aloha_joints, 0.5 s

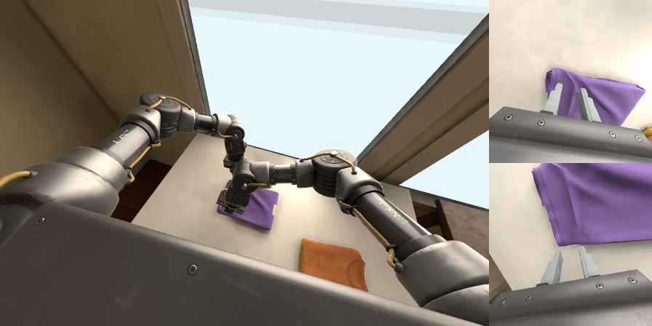R joints 66 -13 -108 85 -60 -29 8, 351 149 92, 8 26 -96, -9 -96 -27, 32. L joints 76 17 -111 78 -62 -4 -34, 518 152 91, -6 -5 -100, -10 -99 6, 32. Torso joints 877. Base. Head 14 54. Camera 121 19 783, 56 14 -81, 25 -97 0
[1.333, 0.296, -1.941, 1.369, -1.079, -0.065, -0.595, 0.29, 1.147, -0.227, -1.883, 1.491, -1.044, -0.503, 0.139, 0.29, 0.877, 0.000, 0.000, 0.000, 0.249, 0.950]

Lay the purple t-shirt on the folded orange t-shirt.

[1.306, 0.080, -1.908, 1.263, -1.129, -0.074, -0.482, 0.29, 1.180, -0.133, -1.905, 1.676, -1.233, -0.497, 0.311, 0.29, 0.878, 0.000, 0.000, 0.000, 0.250, 0.950]
